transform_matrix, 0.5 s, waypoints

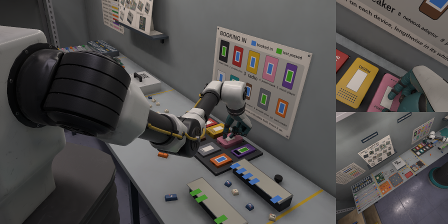R 621 -348 45, -10 30 -95, 71 -65 -28, 8, tips 15 30 124, 15 62 125, 6 44 75, -10 40 66, -21 39 60. Base. Camera -279 -400 634, 83 28 -49, 32 -95 1
matrix: 0.697 0.711 -0.096 0.621 0.701 -0.646 0.303 -0.348 0.153 -0.279 -0.948 0.045; gripper: 0.008; thumb: 0.015 0.030 0.124; index: 0.015 0.062 0.125; middle: 0.006 0.044 0.075; ring: -0.010 0.040 0.066; little: -0.021 0.039 0.060
base: 0.000 0.000 0.000

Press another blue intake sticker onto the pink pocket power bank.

matrix: 0.679 0.732 -0.054 0.623 0.727 -0.660 0.189 -0.348 0.103 -0.167 -0.981 0.064; gripper: 0.009; index: 0.015 0.064 0.126; ring: -0.010 0.040 0.067
